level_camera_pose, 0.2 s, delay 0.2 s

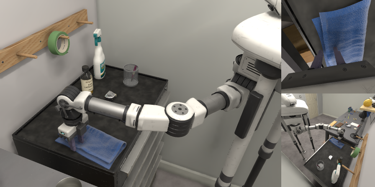R -212 729 669, 1 100 1, 48 -2 88, 36. Camera 754, 3 58 81, 100 -5 0
R447682417501600501548498588036

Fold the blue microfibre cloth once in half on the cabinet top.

R447684418501600501549498587021
